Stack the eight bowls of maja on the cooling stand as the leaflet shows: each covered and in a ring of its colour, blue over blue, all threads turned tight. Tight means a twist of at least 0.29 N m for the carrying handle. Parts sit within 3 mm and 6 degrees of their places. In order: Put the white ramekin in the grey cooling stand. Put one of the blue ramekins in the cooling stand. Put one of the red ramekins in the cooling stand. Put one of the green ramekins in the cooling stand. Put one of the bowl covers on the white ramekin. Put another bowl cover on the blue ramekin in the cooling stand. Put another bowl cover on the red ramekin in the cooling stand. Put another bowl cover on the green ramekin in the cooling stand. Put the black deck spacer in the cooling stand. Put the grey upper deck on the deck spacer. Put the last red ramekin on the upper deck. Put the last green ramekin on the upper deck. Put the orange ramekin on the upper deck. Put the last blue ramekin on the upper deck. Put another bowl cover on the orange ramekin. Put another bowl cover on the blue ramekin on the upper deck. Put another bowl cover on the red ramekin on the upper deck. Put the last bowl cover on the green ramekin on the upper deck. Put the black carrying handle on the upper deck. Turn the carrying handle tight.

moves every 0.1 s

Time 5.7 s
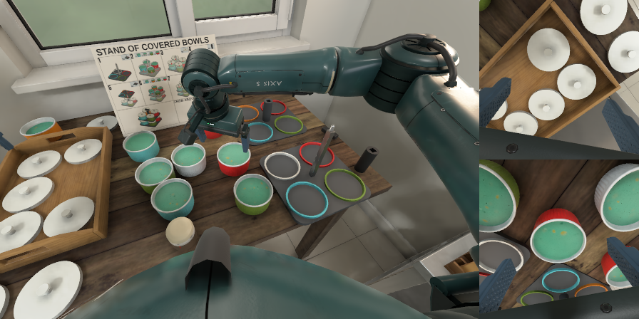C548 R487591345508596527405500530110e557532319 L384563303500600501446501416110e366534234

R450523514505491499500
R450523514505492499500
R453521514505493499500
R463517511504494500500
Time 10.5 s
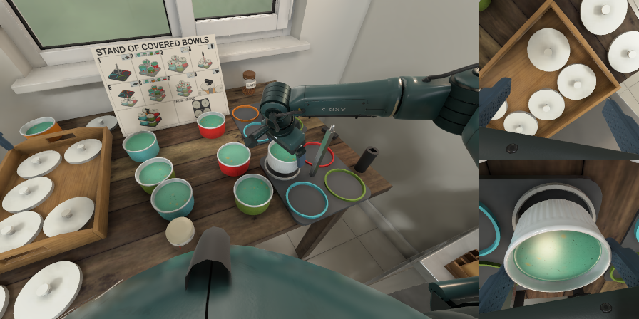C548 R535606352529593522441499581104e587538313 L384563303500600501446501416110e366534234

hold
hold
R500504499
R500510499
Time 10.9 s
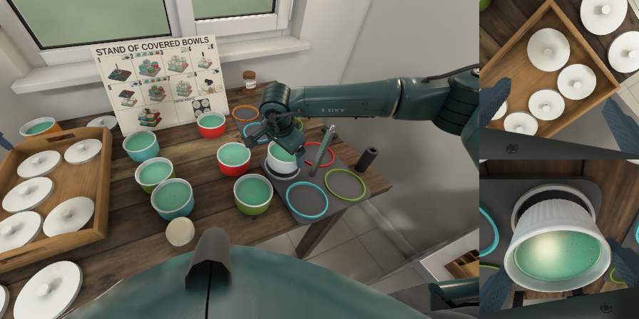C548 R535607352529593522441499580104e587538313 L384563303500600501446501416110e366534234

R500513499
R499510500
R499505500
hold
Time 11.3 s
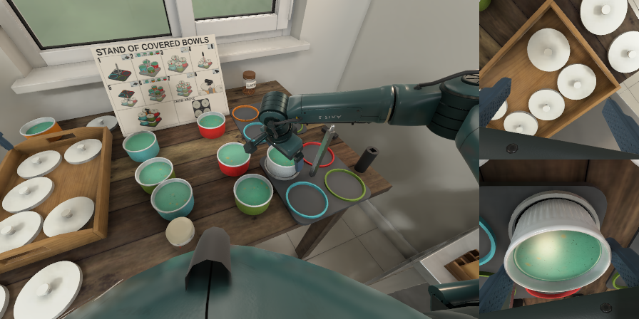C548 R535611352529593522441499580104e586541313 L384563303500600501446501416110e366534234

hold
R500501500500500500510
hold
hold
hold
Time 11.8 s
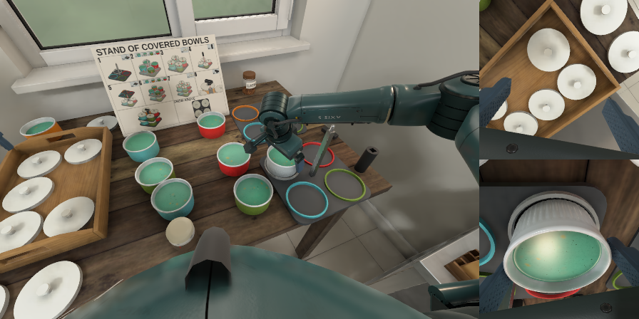C548 R535611352529593523441499580110e586541313 L384564303500600501446501416110e366534234

R500493499
R500481499
R495467498500498500500
R486457495499495501500
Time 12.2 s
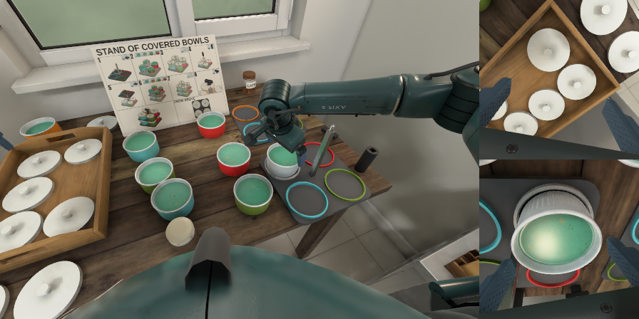C548 R533602352528593523439499579110e587537313 L384563303500600501446501416110e366534234

R471461489497490503500
R456478483496484504500
R446495478494480505500
R443504476494478505500
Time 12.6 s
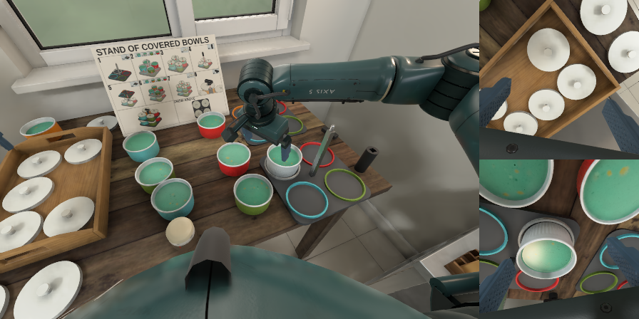C548 R515594344517596522422500563110e580533315 L384564303500600501446501416110e366534234

R443507476493478505500
R443509476493478504500
R442509476493478504500
R443509475493478503500
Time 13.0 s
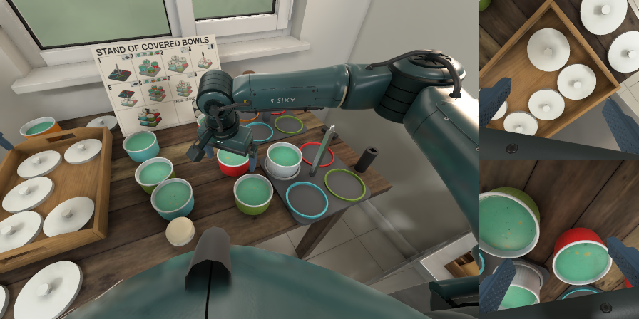C548 R491597334506598517406500535110e565536319 L384563303500600501446501416110e366534234

R444509475492479503500
R444509475492479502500
R445508475492479501500
R446508476492479501500
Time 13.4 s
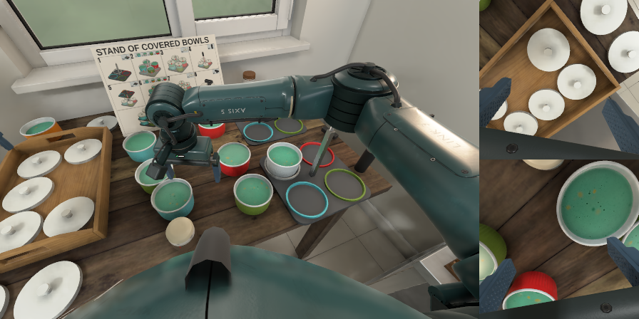C548 R468601323501600506400501505110e546540318 L384563303500600501446501416110e366534234

R454507479493481501500
R466505484496486501500
R480503491498492501500
R491501496499497500500
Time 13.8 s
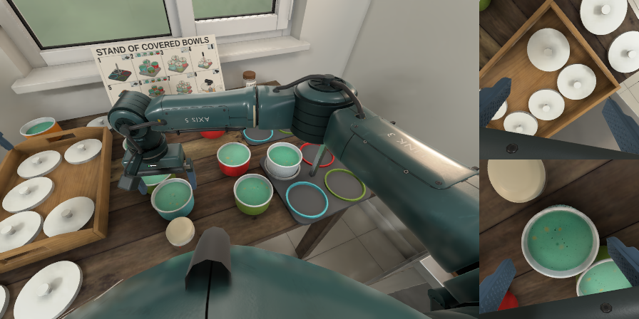C547 R456603318500600500401500487110e532543315 L384563303500600501446501416110e366534234

hold
hold
hold
R501507501500500501500
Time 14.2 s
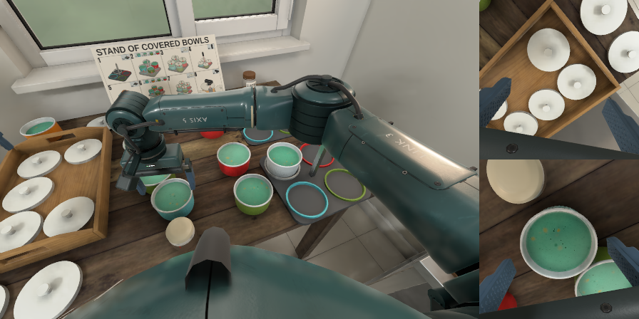C548 R456603317500600500401500487110e531543314 L384563303500600501446501416110e366534234

R501515502
R501522501
R500524500
R500521500
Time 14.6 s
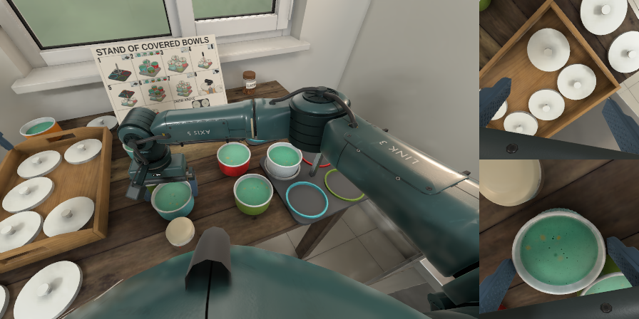C548 R456612318499600500401499487110e531547314 L384563303500600501446501416110e366534234

R500516501
R500508500
hold
R500500500
hold
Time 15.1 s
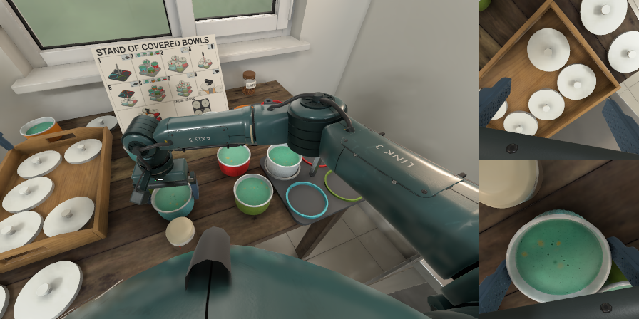C548 R456615318499600500401499487110e531549314 L384563303500600501446501416110e366534234

R500500500500500500487
hold
hold
hold
R500494500
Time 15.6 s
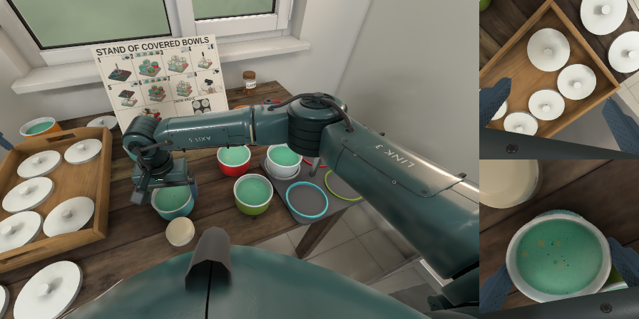C548 R456615318499600500401499487104e531549313 L384563303500600501446501416110e366534234

R500484500
R500470500500500501490
R500456500
R503455500
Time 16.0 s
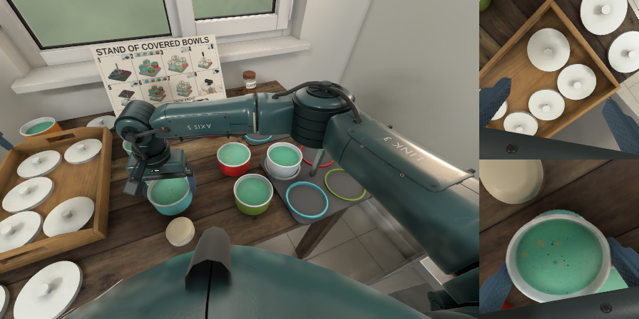C548 R456607318499600500401499487104e532544315 L384563303500600501446501416110e366534234

R508464500
R519478500
R532488501
R543494501
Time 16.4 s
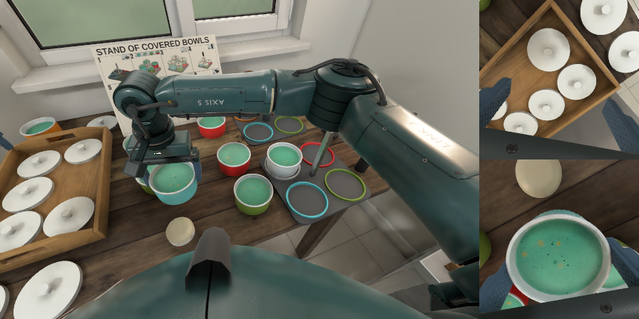C548 R464594318499600500401499487104e540538317 L384564303500600501446501416110e366534234

R551498502
R555499502
R557499501
R557499501
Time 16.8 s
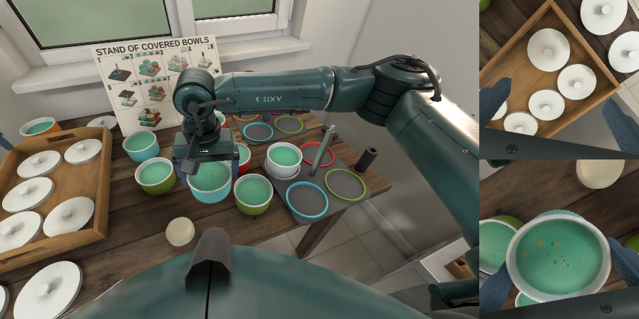C548 R482594319498600500401498487104e562538319 L384564303500600501446501416110e366534234

R557499501
R557499501
R556499501
R556499501
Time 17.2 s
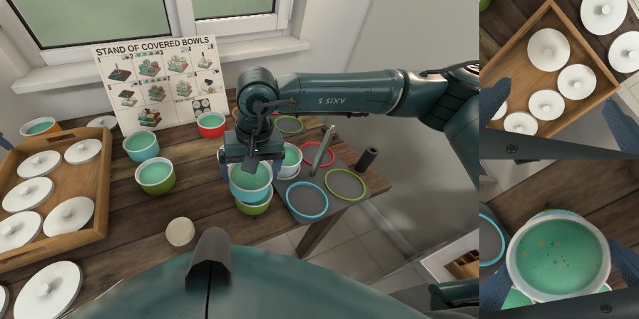C548 R506594319498600500401498487104e585538314 L384563303500600501446501416110e366534234

R557499502
R557499502
R556499501
R551500501e540497468
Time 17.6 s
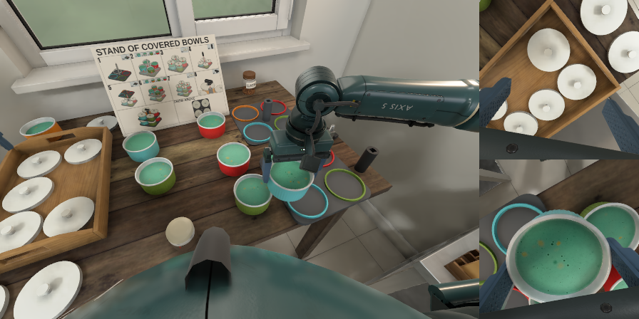C548 R532594320498600500401498487104e606539301 L384563303500600501446501416110e366534234

R542503501e530498471
R530511501e521503478
R517521500e512507487
R508526500
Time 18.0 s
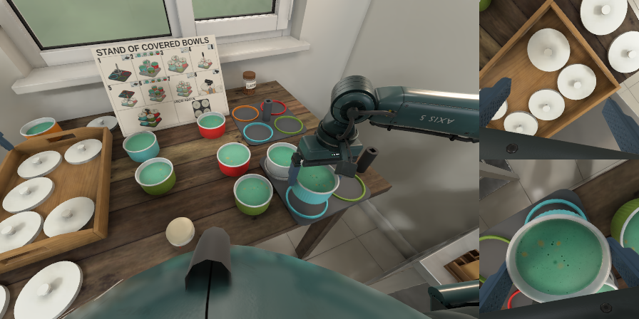C548 R545599320498600500401498487104e616540292 L384564303500600501446501416110e366534234

R503524500
R501516500
R500506500
R499500500
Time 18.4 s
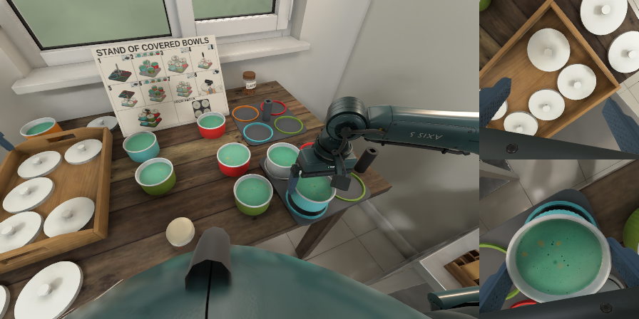C548 R546607321499600500401499487104e616543292 L384564303500600501446501416110e366534234

hold
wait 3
R499498499
hold
hold
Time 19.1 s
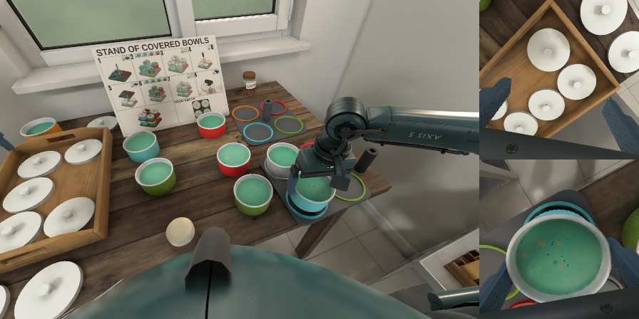C548 R546607320499600500401499487104e616543292 L384564303500600501446501416110e366534234

hold
R500502501500500499500
R500507501
R500509500
R500508500
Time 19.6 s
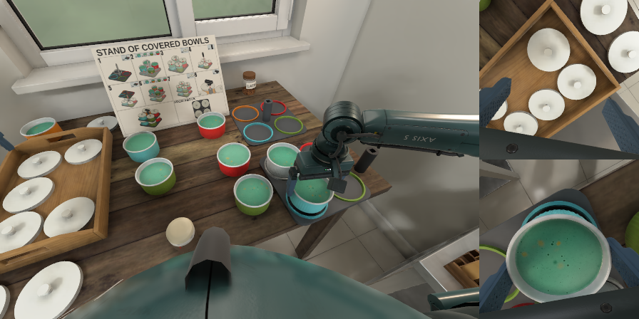C548 R546609321500600500401500487104e615544292 L384564303500600501446501416110e366534234

R500506500
R501505500
R501503500
R500500500
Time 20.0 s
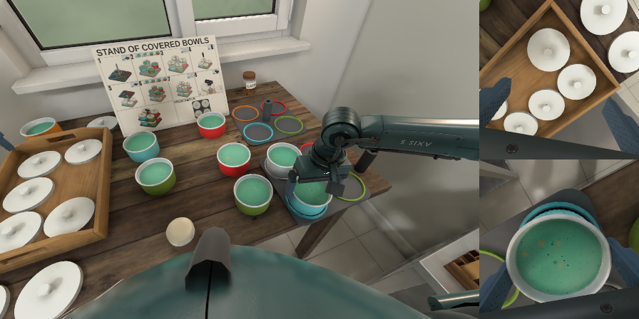C548 R546612321499600500401499487104e615545292 L384564303500600501446501416110e366534234

hold
hold
R500499500
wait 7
R500500500500500500510
hold
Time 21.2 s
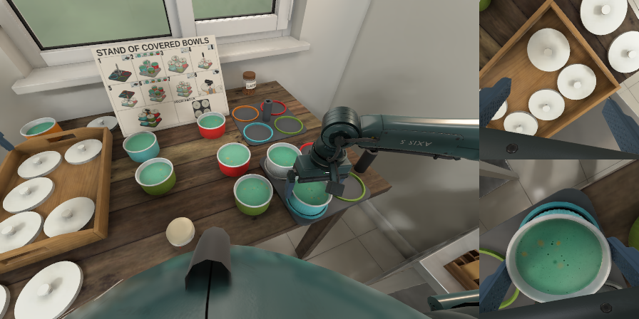C548 R546612321499600500401499487109e615545292 L384564303500600501446501416110e366534234

hold
hold
R500498500
R500488499
R499474500
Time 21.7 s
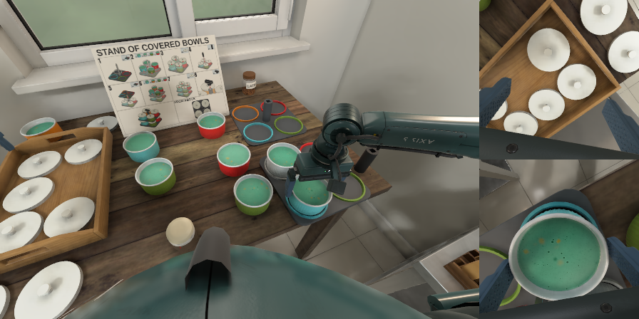C548 R546608321499600500401499487110e615545292 L384564303500600501446501416110e366534234

R497459502501502499500
R491451505500504499500
R478455514500509500500
R466467523500515500500
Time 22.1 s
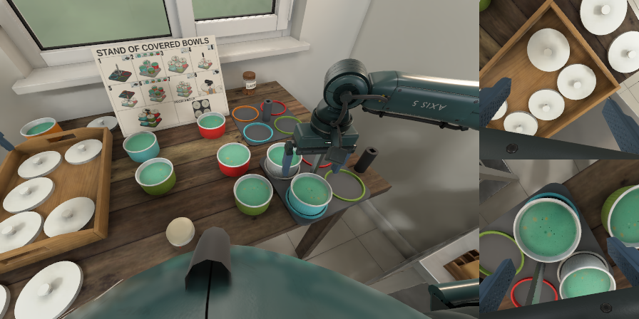C547 R542592323500600501400500494110e612539296 L384564303500600501446501416110e366534234

R457483529500519500500e458490535
R454496531500520500500e455494533
R453509531500521500500
R454518531500521500500
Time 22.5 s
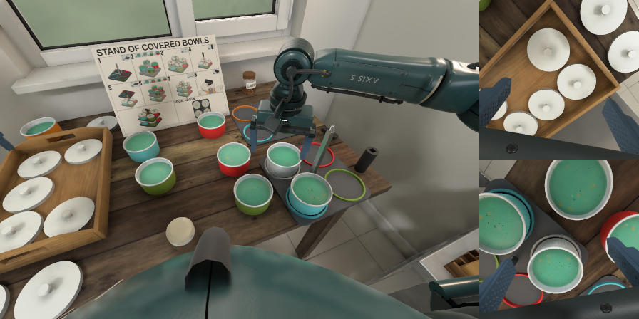C548 R523588336500600500402500522110e594536310 L384564303500600501446501416110e366534234

R455523531501520501500
R456523531501520501500
R456524530501520500500
R459523528501518500500
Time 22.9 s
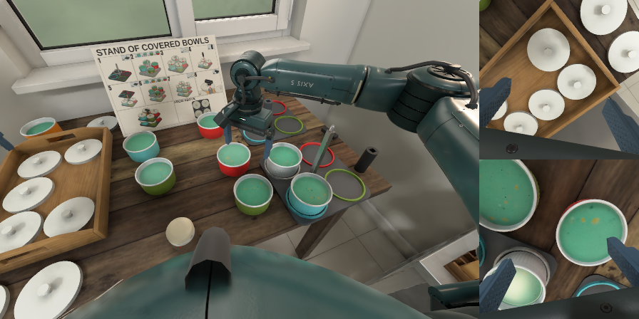C548 R502599349501600499415501552110e573540317 L384564303500600501446501416110e366534234

R469518522501514500500
R480512515501509501500
R490506508501505501500
hold
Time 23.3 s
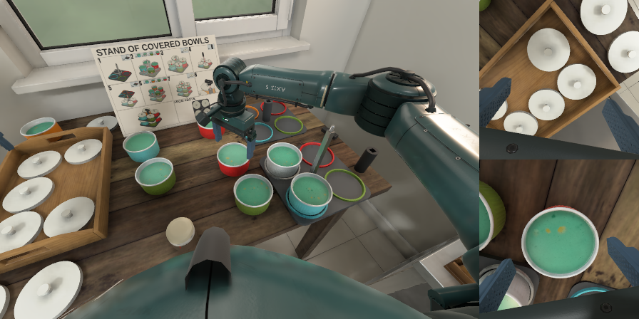C548 R495603355500600500421500562110e561543319 L384564303500600501446501416110e366534234

R500500501501500500500
hold
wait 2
R501501501
hold
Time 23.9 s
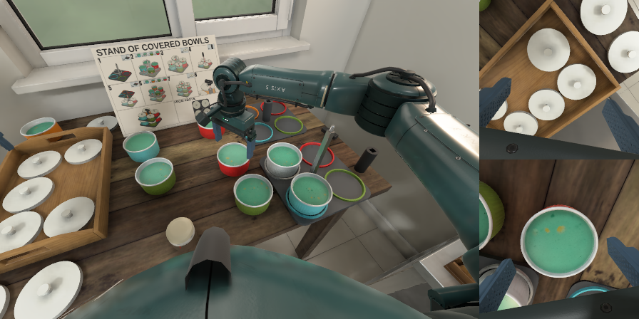C548 R495603355500600500421500561110e561543319 L384564303500600501446501416110e366534234

hold
hold
R500507500
R500514500
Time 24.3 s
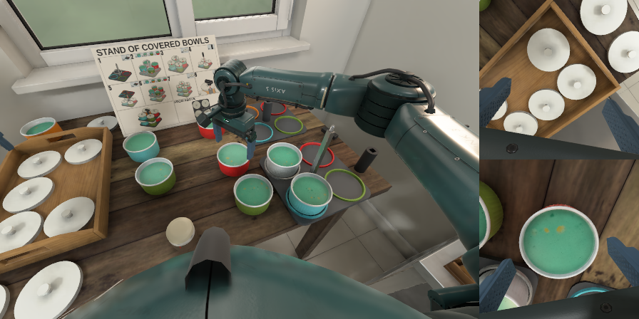C547 R495604355500600500421499562110e561544319 L384564303500600501446501416110e366534234

R499521500
R499524499
R499522499500499500500
R500516500
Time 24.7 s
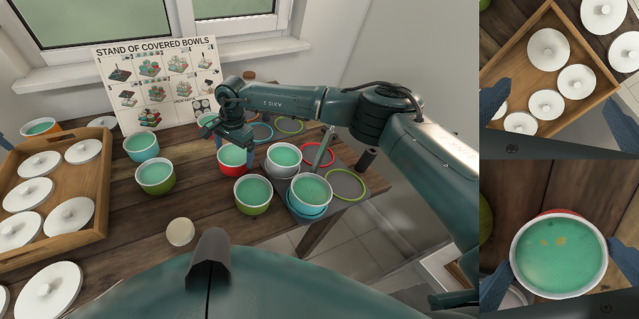C548 R495614355500600500421500561110e560548318 L384564303500600501446501416110e366534234

R500508500
hold
hold
R500500500500500500487
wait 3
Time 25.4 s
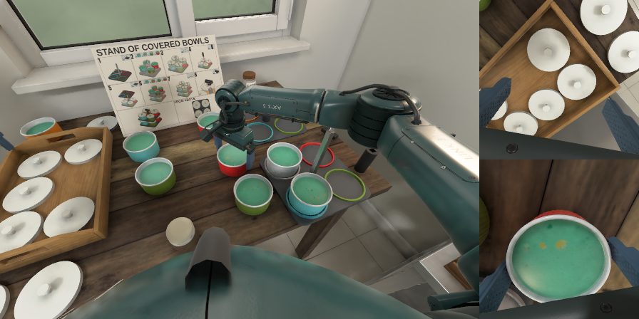C548 R495615355500600500421500561110e560549318 L384564303500600501446501416110e366534234

hold
hold
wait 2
R500498500
R500489500500500501490
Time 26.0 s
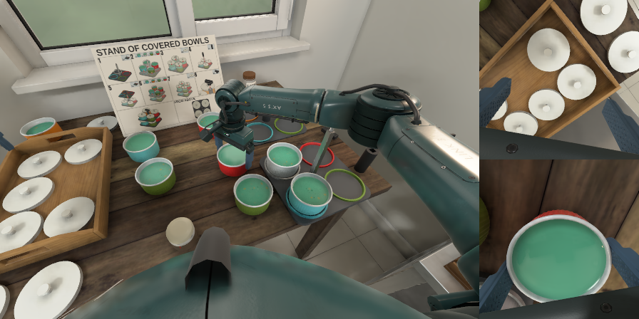C548 R495615355500600500421500561104e560549318 L384564303500600501446501416110e366534234

R500477500
R500462501
R501454501
R506457502500501500500
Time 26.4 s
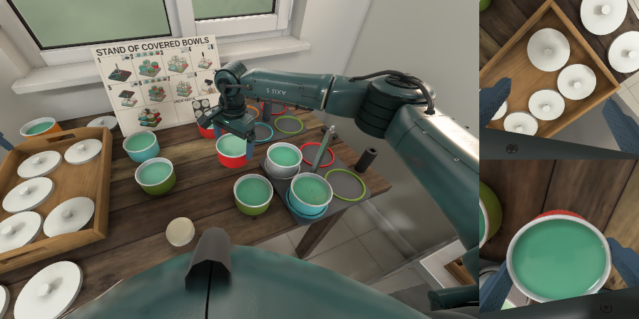C548 R495602355499600500421499561104e562543319 L384564303500600501446501416110e366534234

R511465504
R518475507500502499500
R524481509500503500500
R533488512500504500500
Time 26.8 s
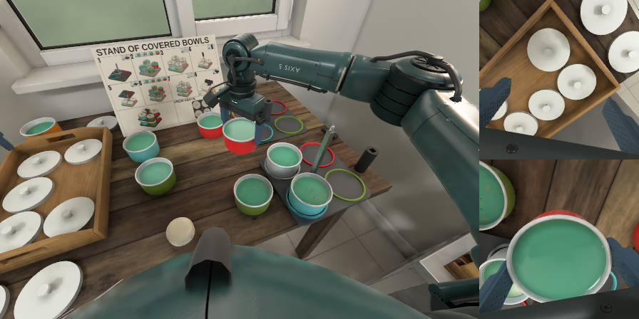C548 R502591357499600500422499563104e567538318 L384564303500600501446501416110e366534234

R540494515500504500500
R547499518500505500500
R551502519500506500500
R551503519500506500500
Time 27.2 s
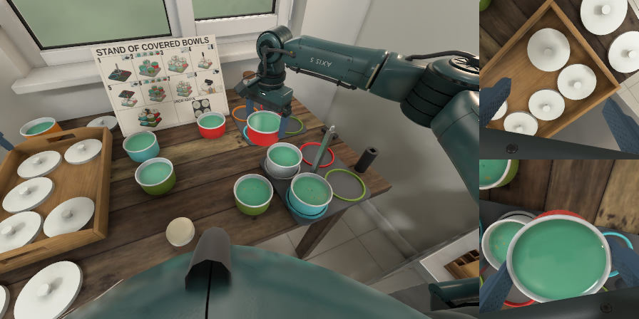C548 R520591365499600500427499568104e579538316 L384564303500600501446501416110e366534234

R549502517500505500500
R543501514500504499500
R539500511500504499500
R535500505500504500500
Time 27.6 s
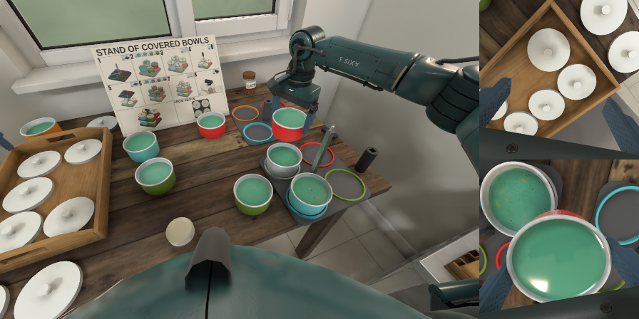C548 R539592371500600500432500573104e587538313 L384564303500600501446501416110e366534234

R533500501500504500500
R529500496500503500500
R524500494500503500500
R517499493
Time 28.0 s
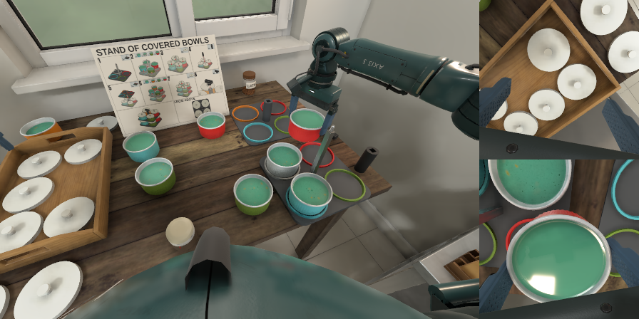C548 R551593370499600500435499576104e595539309 L384564303500600501446501416110e366534234

R513499494500502500500
R511499494
R512501493
R515505491500502500500
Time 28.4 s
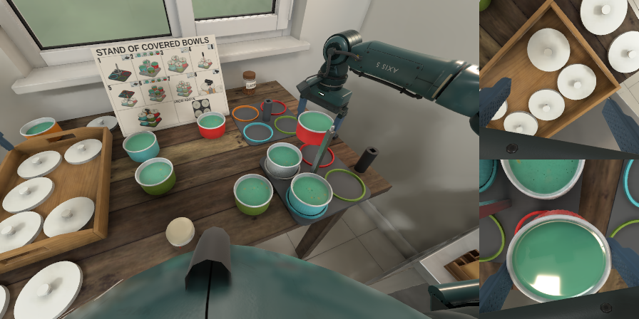C548 R556593368499600500437499577104e600539306 L384564303500600501446501416110e366534234

R518510490
R517516491500502500500
R512521493
R506522496e503505498
